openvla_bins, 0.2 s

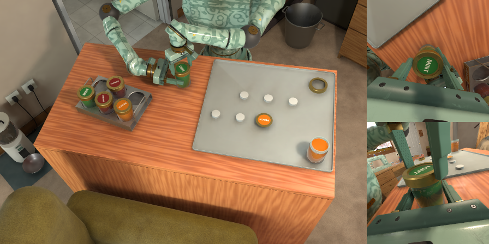R -3 -202 1623, 98 20 -7, -21 83 -52, 66. L -8 -231 1577, 7 53 84, -84 49 -23, 74. Base. Camera 1297, -9 -54 -84

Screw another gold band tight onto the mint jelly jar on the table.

128 128 128 128 128 126 130 127 128 128 135 171 197 147 128 128 128
